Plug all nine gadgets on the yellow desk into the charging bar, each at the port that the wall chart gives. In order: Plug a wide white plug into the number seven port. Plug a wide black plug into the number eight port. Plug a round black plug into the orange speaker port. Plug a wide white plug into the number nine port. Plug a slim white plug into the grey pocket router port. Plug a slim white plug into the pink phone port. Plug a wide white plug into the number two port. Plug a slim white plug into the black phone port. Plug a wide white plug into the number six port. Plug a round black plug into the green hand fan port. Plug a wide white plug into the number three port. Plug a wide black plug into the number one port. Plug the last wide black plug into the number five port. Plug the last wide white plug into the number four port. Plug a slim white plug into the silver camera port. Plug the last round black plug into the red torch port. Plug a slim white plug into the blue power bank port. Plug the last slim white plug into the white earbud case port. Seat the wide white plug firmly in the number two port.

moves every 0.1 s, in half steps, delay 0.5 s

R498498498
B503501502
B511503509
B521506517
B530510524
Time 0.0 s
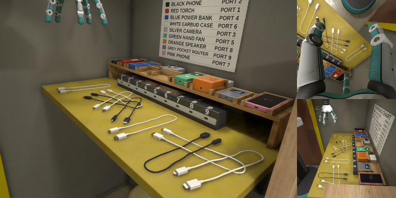C520 R441500431500600500456500590158t500410647i585472647m553573647r447573647l415472647e401382355

R506502501 B538513530
B543514534
B546515537
B546516538
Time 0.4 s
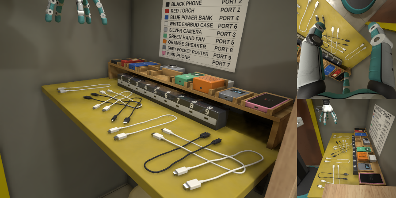C520 R441499436500600500454500589158t500410647i585472647m553573647r447573647l415472647e403382359

B544515536
B540513532
B533511527
B524508520
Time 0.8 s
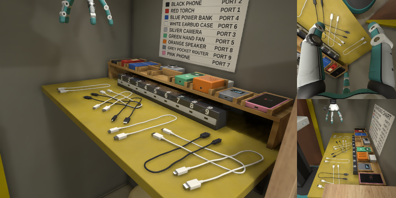C520 R443500456500600500445500583158t500410647i585472647m553573647r447573647l415472647e413382376

B515504512
hold
hold
hold
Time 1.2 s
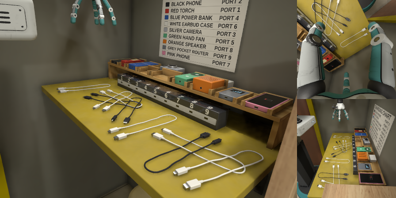C520 R442500476500600499437500578158t500410647i585472647m553573647r447573647l415472647e420381393

hold
hold
hold
hold
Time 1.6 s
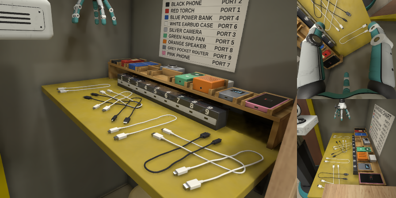C520 R442500480500600500435500576158t500410647i585472647m553573647r447573647l415472647e421381396

hold
R511502495500506500500t500502500i498501500m499498500r501498500l502501500
R525506497500514500500t500506502i492503503m495493503r505493503l508503503
R545512497500522500500t500501500i499500500m500499500r500499500l501500500
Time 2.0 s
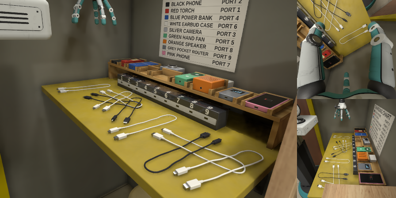C520 R442500480500600500435500576158t500410647i585472647m553573647r447573647l415472647e421382397

R559516497502530500500t500503499i498501499m499498499r501498499l502501499
R565518495502534500500t500505499i497501499m498497499r502497499l503501499
R567518496500534500500t500509499i493502499m495494499r505494499l507502499
R569520496500534500500t500510500i491503500m494492500r506492500l509503500
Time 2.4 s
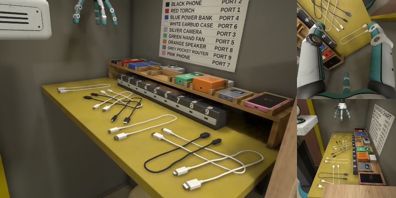C520 R444501480500600500439500579158t500412647i583473647m551571647r449571647l417473647e422382398

R569520496502536498500t500509500i490503500m494492500r506492500l510503500
R567520494502536498500t500507500i490503500m494491500r506491500l510503500
R567518494500534498500t500505500i490503500m494492500r506492500l510503500
R567518496500534500500t500505500i490503500m494492500r506492500l510503500
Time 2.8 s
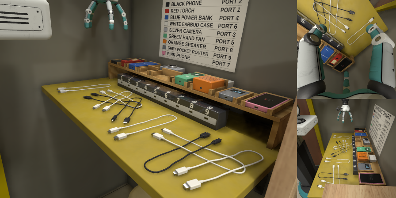C520 R458505480499600500460500592147t500419647i578475647m548566647r452566647l422475647e428384401

R567520496500536500500t500506500i491503500m494493500r506493500l509503500
R569520496500536498500t500507500i490503500m494492500r506492500l510503500
R569520496502534498500t500508500i496502500m497496500r503496500l504502500
R567518494502534498500t500508500i495502500m497496500r503496500l505502500
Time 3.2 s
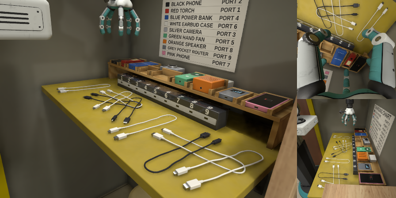C520 R474510479500600500487500599123t500429647i566479647m541556647r459556647l434479647e435388405

R567518494500536498500t500508500i495502500m497495500r503495500l505502500
R567520496500536498500t500508500i491503500m495493500r505493500l509503500
R567520496502534498500t500509500i490503500m494491500r506491500l510503500
R567518496502534498500t500510500i489503500m493491500r507491500l511503500
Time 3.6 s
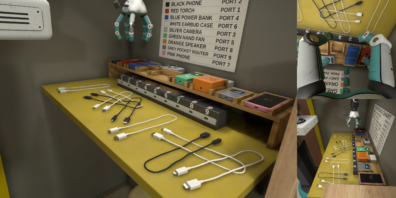C520 R489515479499600501514499599104t500437647i556482647m534547647r466547647l444482647e443393409

R567518496500536500500t500511500i489503500m493490500r507490500l511503500
R567520496500536500500t500511500i488504500m493490500r507490500l512504500
R565520497502532498500t500511500i494502500m497495500r504495500l506502500
R556520502502526498500i494502500m497495500r504495500l506502500
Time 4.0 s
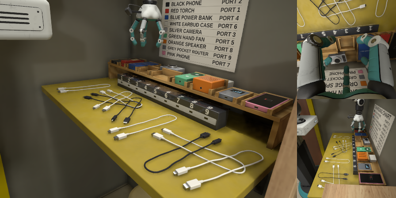C520 R504519479500600501540499592087t500447647i548485647m530541647r470541647l452485647e451398412

R545520507500518498500t500505500i495502500m497496500r503496500l505502500
R537520512t500504499i493502498m495494498r504494498l507502498
R528518517t500513496i482506493m489485493r511485493l518506493
R519514514t500501499i498501499m499499499r501499499l502501499
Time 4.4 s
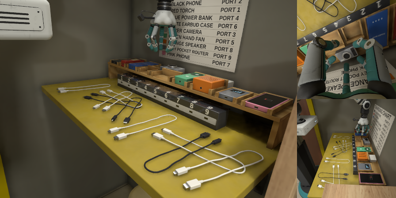C520 R519524478501600501563499578061t500461647i536488647m522530647r478530647l464488647e460406415

R511508507t500499501i504499501m502503501r498503501l496499501
R504502500m505507503r495507503
R504498500502500500500i505498502r496507503l495498502
Rr496507502
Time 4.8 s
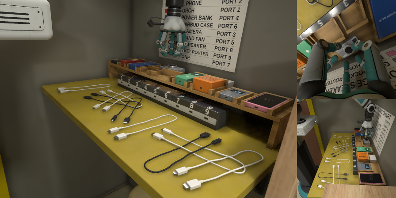C520 R528529482501600501569499572044t500469646i527491645m517523645r483523645l473491645e465414418

Rr497507502
R504498500r497508501
R506502501
R508510501r497508501
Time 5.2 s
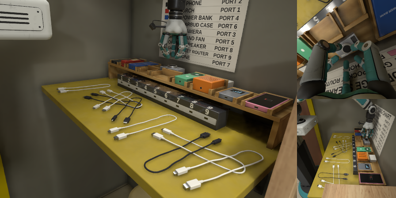C520 R529530483501600501569498572046t500467646i530490646m519526646r483522646l470490646e466416419

R510520501r496509501
R512526503r497510501
R512526503r497511501
R511524505r498512501
R509522505r498513502
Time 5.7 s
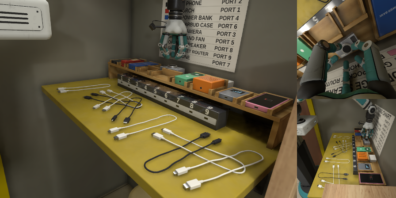C520 R529531483502600502570497572047t500467647i531490647m519526646r482523646l469490647e466416419

R509522505r499514502
R509518505r499514501
R509512505r500514501
Rr501515501
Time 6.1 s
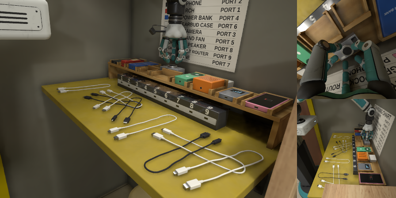C520 R529536483503600502570496571048t500467647i531490647m519526646r480522646l469490647e467419420

Rr501515501
Rr502515500
hold
Rt500502500i498501500m500500501r503506500l502501500
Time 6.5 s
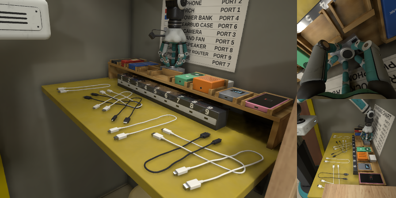C520 R529540483504600503571495571049t500467647i531490647m519526646r479523647l469490647e468420421

Rt500505500i495502500m498497500r505498500l505502500
Rt500508500i492503500m495494500r506494500l508503500
Rt500505500m494491500r504498501l505502500
Rt500505500i499500500m497496500r504499501l505502500
Rt500501499i498501499m500499499r503503500
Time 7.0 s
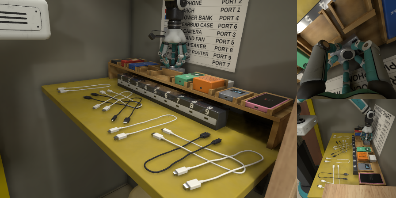C520 R529540482504600503571495570049t500468647i531490647m519526646r480525646l469490647e468420421

Rt500507497i491504496m496495496r507498497l508502496
Ri489504495m495494496r507497496
Rt500507497r507498497
Ri491503497m497496499l504501499
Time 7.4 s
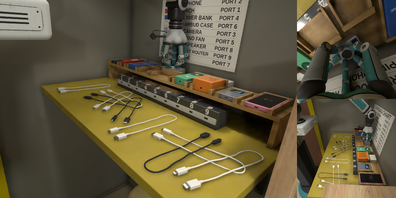C520 R530540483503600503570496571036t500473647i527491648m516521647r483516646l475492647e469421421

R502504500498498502500i492503497m496494498r508497497l505502498
Rt500504498i491503496m496493497r508496496l507502497
Rt500504499i490504496m495493496r509495495l508502496
Rt500505498i489505495m494492495r510494494l509503495
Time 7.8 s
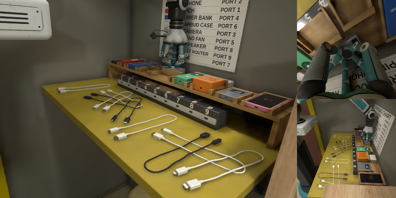C520 R530540483502600502570497571031t500476646i524492646m514520645r484515646l479493645e469422421

R502500500i488505494m493491495r511493494l510503495
R502496500t500506497i486505493m493490494r511492493l511504494
R500484500t500507497i485506493m492489493r512491492l512504494
R500468500t500508496i484506492m491488493r513490492l514505493
R498454496t500509496i483507491m490487492r513489491l515505492
R495448487
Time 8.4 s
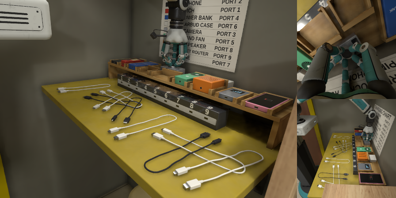C520 R530539483501600502570498571029t500479645i524492646m514519646r484515646l479493645e469422421

R487458468500502500500
R482470450500506502500t500505497i488505494m493491495r510493494l509503495
R474484429500508502500t500506497i486506493m492490494r511492493l511503494
R471494418500510500500t500508496i484506492m491488493r512490492l513504493
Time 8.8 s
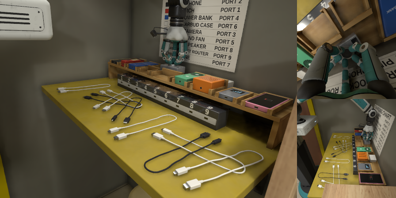C520 R530535483501600502570498571029t500479645i524491646m514519646r484515646l479493645e468419420

R472502426498508500500t500509496i482507491m490487492r513489491l515504493
R478508443498506500500
R488512466500504502500l514504492
R494510485500502502500m489487491
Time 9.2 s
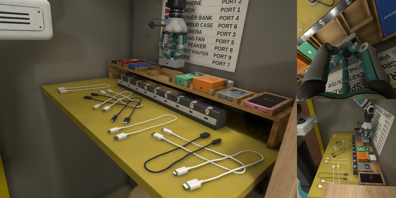C520 R526529473501600502573498569029t500479645i524491646m515519646r485515646l479494645e464409414

hold
hold
hold
R500498496
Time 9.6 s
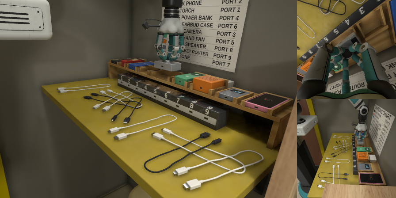C520 R522531461501600501576498565028t500479645i524491647m515519646r485515646l480494646e462403408

R500498496
R501496494
R501496494
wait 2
R500498498504502500500
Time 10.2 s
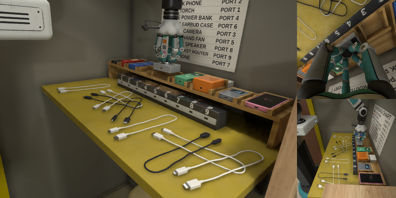C520 R521532461501600501576499565028t500479645i524491647m515519646r485515646l480494645e462403408

R500502496506504503500
R500504496506504505500
R500506496507504505500
R500510496506502505500
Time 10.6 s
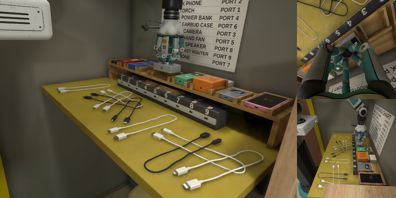C520 R522532460501600501576499565028t500479645i524491647m515519646r485515646l480494645e462403408

R500512496
R500510498502500502500
R500510496
R500504496498500500500t500503499m496496498r503496498l506503498
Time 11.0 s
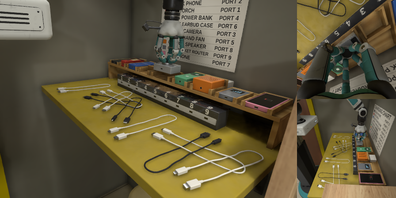C520 R522532460499600505578498563028t500478646i524490647m516518646r486515645l480494645e463403407

R498502496498500498500t500503499i495502498r503496498
R496502500496500496500t500492505i510497507m505508507r493510507l490498507
R496502500i511497507r492510507
R498500500498500498500r493509505
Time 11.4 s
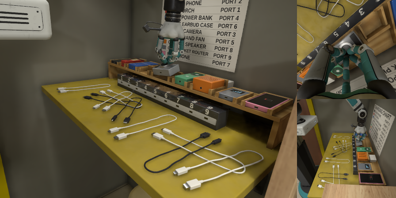C520 R522534460497600507578498562007t500486642i510496640m507509640r495507639l489496640e464404407

Rr497504502
hold
hold
R500500498
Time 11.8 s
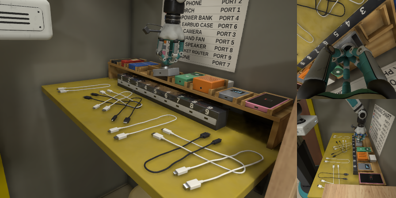C520 R522535460499600505578498562014t500484644i513495643m509512643r493510643l486495644e464404408

R500504498
R498508496
R498512496
R500516498
R502518498t500498502
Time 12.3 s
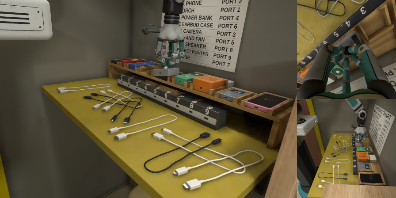C520 R522535460500600504578497562026t500479646i520493647m512516647r488517646l480494647e464405408

R502522498
hold
Rt500497503
hold
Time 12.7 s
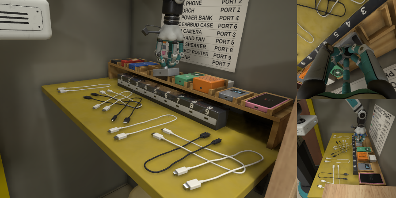C520 R521536460499600504578498562025t500480645i520493647m512516647r488517646l480494647e464405409

Rt500496503i500499500
hold
Rt500492504i502498500m502502500r498502500l497499500
Rt500487504i506497500m504505500r496505500l494498500
Rt500482504i510497500m506508500r495508500l491497500
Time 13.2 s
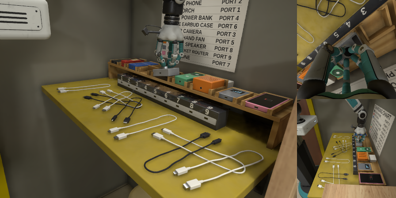C520 R521536460499600504578499562025t500481645i520494647m512517647r488517646l480494647e465406409

R500522498t500476503i511497500m507509500r494509500l489497500
Rt500481501m505507500r495507500l489496501
Rt500486500r495507501l487497502
Rt500502499r495507502l486497504
Rt500509499r494508503l485496505
Rt500509499r494509504l484496506
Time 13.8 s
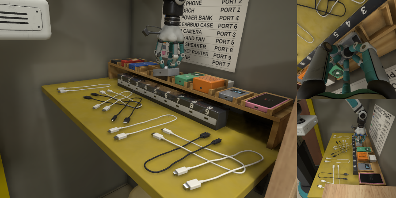C520 R522537461499600504578498562043t500469647i528490646m517523646r484522646l477492644e465406409

Rl482495506
Rr494509504l481494507
Rt500501500r494509504l480494507
Rr494510504l479494507
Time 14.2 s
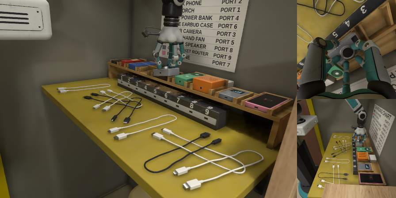C520 R522538461500600504578497562053t500460647i533489647m520527647r482524644l475492643e465406409

Rl478493507
Rr494509503l477493507
R501512492l476493507
R501504490r494507503l475492507
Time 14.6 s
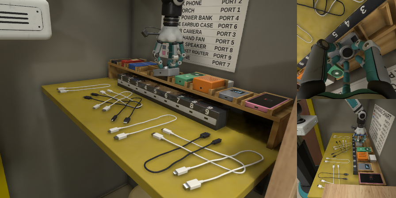C520 R522537461501600504578497562052t500465647i533489647m520528647r481526646l473491644e464406409

R499490490r500499500l474492507
R499470490r503494498l474492506
R504456486500500502500t500498500i502500500m501502500r503495498l477493503
R515456476498500504500t500496500i504499500m502504500r500499498l496499498
R529466461495500506500t500498500i502499500m501502500r500499499l513504496
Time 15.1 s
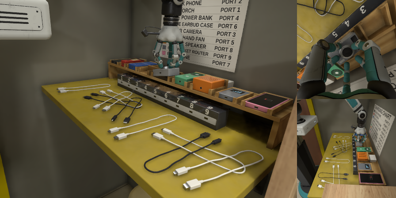C520 R522537461501600504578497562057t500466647i533489647m520528647r477534649l472491645e464405409

R545482443493500507500t500496500i504499500m503504500r498502500l514504496
R556494432491498509500m502502500l511503497
R561498426491498509500t500494500i506498500m504505500r497505500l502500499
R561498426491500509500t500498500i502499500m501501500r499502500l502501500
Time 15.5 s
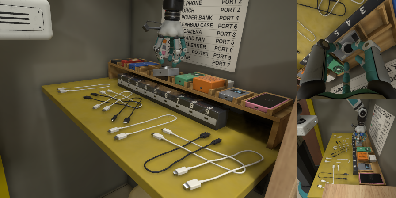C520 R523530459500600504578498562056t500465647i534489647m521528647r478530647l446483651e462402406

R559498426489500509500t500496500i504499500m502503500r498504500l498499500
R557498426489498509500t500499500i501499500m501501500r499501500l499500500
R556500430489498509500t500495500i505498500m503504500r497504500l495499500
R555502438491500507500t500499500i501499500m501501500r499501500l498500500
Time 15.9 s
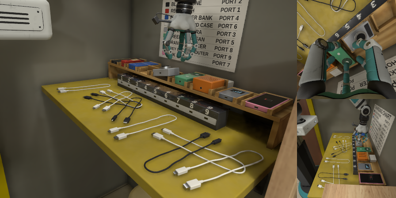C520 R533526446494600498578506563063t500460647i537488647m523532647r477532647l460487647e469405401

R547508459493500505500t500496500i504499500m503504500r497504500l496499500
R538512482496498504500t500494500i506498500m504505500r496505500l494498500
R530516505t500491500i509497500m506508500r494508500l491497500
R522516515t500489500i511497500m507509500r493509500l489496500
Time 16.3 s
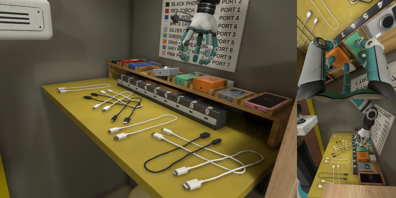C520 R546526430486599491576517562070t500457647i541487647m525535647r475535647l459487647e478412397

R515514514t500489500i511497500m507510500r493510500l489496500
R507508507t500489500i512496500m507510500r493510500l488496500
R502502502t500489500i512496500m507510500r493510500l489496500
Rt500488500i512496500m507510500r493509500l489496500
